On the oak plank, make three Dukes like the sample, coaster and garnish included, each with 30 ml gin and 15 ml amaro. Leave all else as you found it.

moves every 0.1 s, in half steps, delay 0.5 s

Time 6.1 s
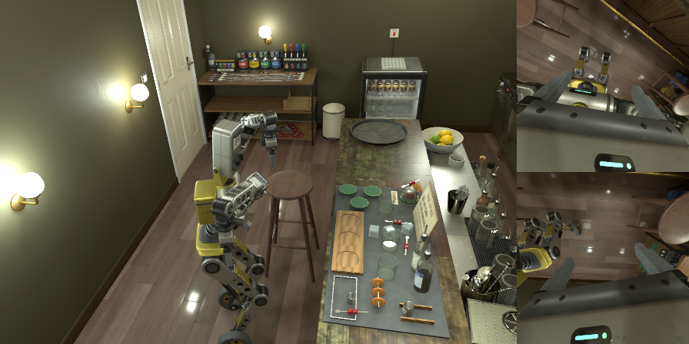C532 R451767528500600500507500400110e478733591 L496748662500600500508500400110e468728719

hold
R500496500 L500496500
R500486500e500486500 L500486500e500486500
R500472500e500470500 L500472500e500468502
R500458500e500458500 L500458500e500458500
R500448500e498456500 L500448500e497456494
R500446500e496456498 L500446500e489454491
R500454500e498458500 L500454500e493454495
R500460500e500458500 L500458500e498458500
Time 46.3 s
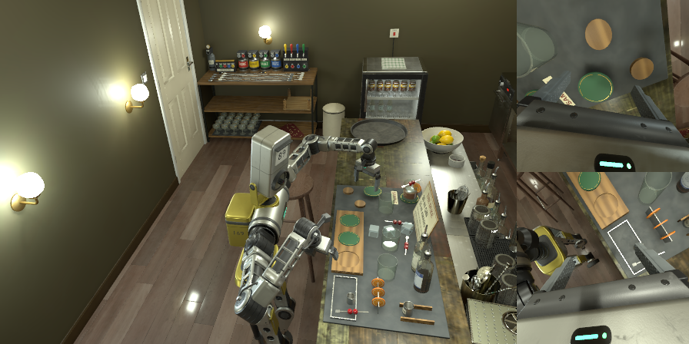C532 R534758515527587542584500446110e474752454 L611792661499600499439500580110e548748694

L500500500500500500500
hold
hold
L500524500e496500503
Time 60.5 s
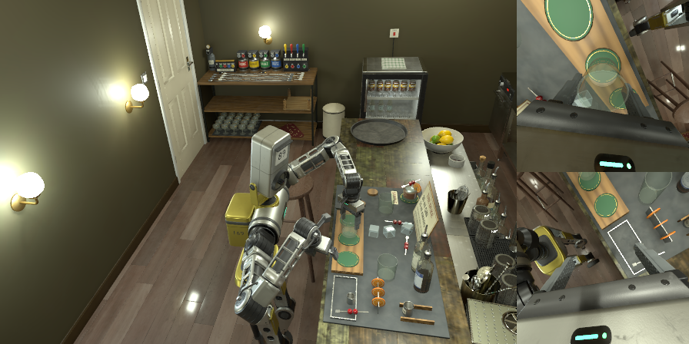C532 R534758515527587542584500446110e474752454 L574785582500600500446500584073e567731654

L500522498
L500512500
L500504500
L500500500
L500500500500500500521
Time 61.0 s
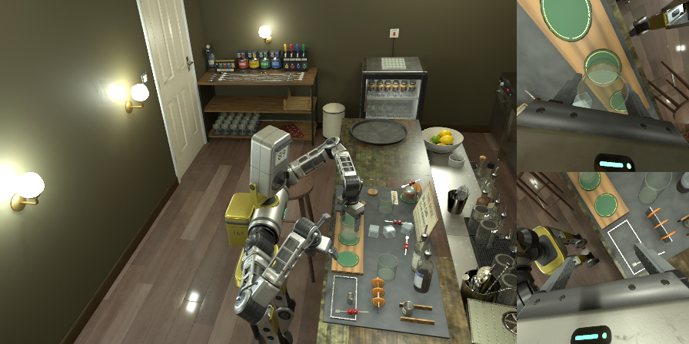C532 R534758515527587542584500446110e474752454 L573789582500600500446500584073e568733654

hold
hold
hold
hold
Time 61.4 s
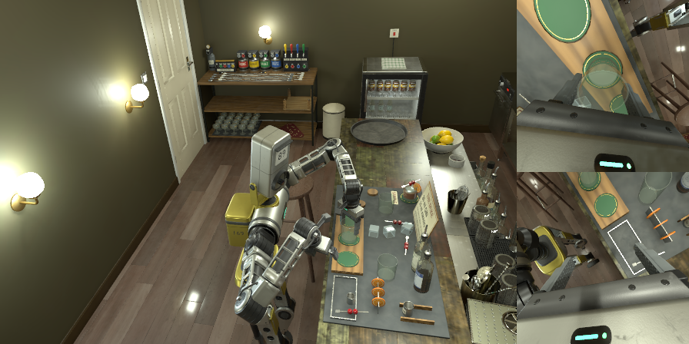C532 R534758515527587542584500446110e474751454 L574792582499600500446500584073e569735654

hold
L500476500
L502448502
L513430512e485470508
L529430526
L551454544
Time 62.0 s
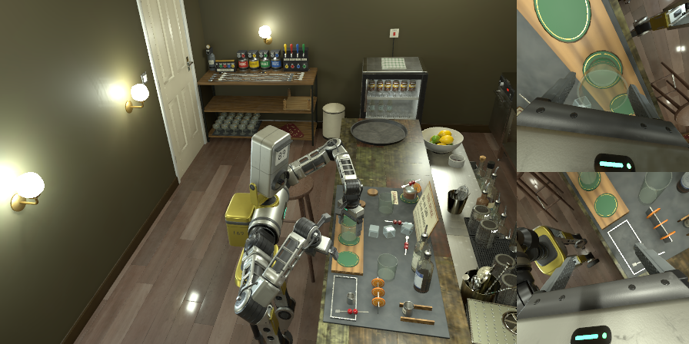C532 R534758515527587542584500446110e474752454 L574792582499600500446500584094e569735654

L569484561
L578502570
L578504570500500500503e492516537
L579502568
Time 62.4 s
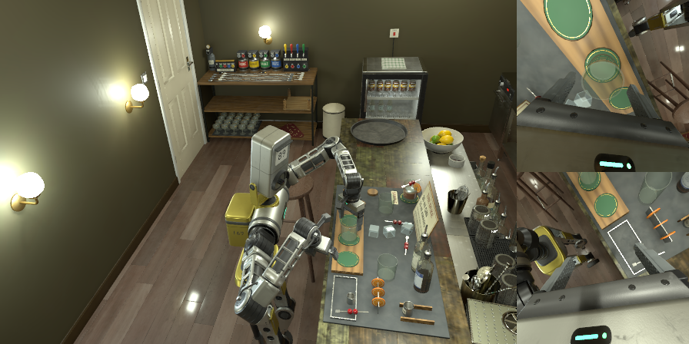C532 R534758515527587542584500446110e474751454 L575783583500600500446500584094e567731655

L579500568500500498503
L578502570
L578502570
L577502568e502506502
